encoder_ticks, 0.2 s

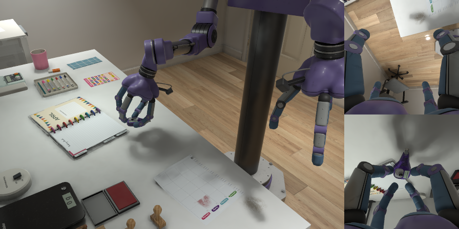R joints 29 -8 74 9 -103 29, 729 -260 88, 32 -26 -91, 95 11 30, 47, tips 0 -40 178, 38 5 177, 0 27 174, -27 0 173. L joints 70 6 38 118 141 -147, 776 372 307, -4 16 -99, 9 -98 -17, 195, tips 0 110 179, 110 0 179, 0 -110 179, -110 0 179. Camera 1451 392 726, -71 -45 -55, -54 84 -1
2382,1961,2889,2152,881,2376,47,0,-40,178,38,5,177,0,27,174,-27,0,173,2842,2113,2480,3386,3648,373,195,0,110,179,110,0,179,0,-110,179,-110,0,179

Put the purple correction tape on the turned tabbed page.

2383,1961,2888,2152,879,2377,33,0,-33,176,29,-6,174,0,29,175,-29,0,175,2842,2113,2481,3385,3648,373,195,0,110,179,110,0,179,0,-110,179,-110,0,179
